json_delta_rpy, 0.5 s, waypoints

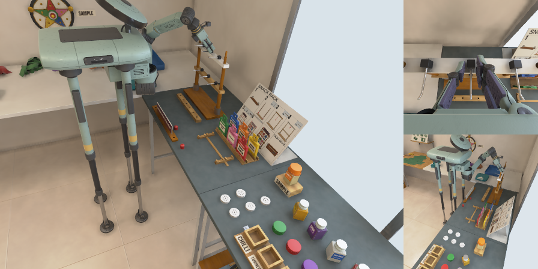R 652 56 1195, 65 0 -76, 1 -100 1, 24. Base. Camera -124 -1321 1772, 39 68 -62, 90 -43 9

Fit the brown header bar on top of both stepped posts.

{"arm": {"position": {"x": -9.9, "y": 0.0, "z": 12.1}, "rotation": {"roll": 0.0, "pitch": 0.1, "yaw": 0.0}, "grip": 0.23}, "base": {"forward": -0.2, "left": 0.0, "turn_left": 0.0}}
